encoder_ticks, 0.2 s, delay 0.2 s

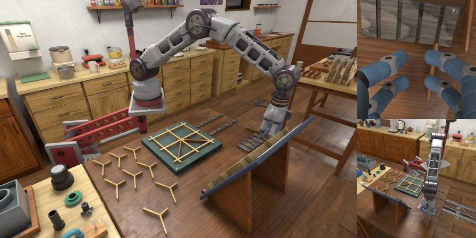R joints 44 52 69 1 61 -85, 800 -475 864, -2 4 -100, 76 65 1, 19, tips 19 -18 147, 18 17 146, -18 18 146, -18 -17 146. Torso joints 368. Base. Camera 356 -1079 1335, 10 86 -50, 99 -13 -2
2545,2643,2832,2058,2744,1084,19,19,-18,147,18,17,146,-18,18,146,-18,-17,146,368,0,0,2048

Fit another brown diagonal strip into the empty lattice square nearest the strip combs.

2525,2722,2712,2062,2782,1164,19,19,-18,147,18,18,147,-18,18,146,-18,-18,146,368,0,0,2048
